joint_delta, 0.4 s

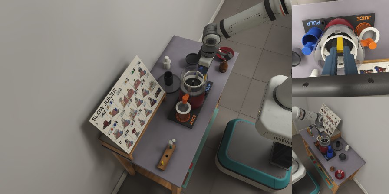R joints -13 10 116 0 54 16, 476 99 338, 0 0 -100, 4 100 0, 11. Torso joints 542. Camera 349 774 1177, 33 -43 -84, -89 -45 -12

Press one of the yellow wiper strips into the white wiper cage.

R509501508497492494489
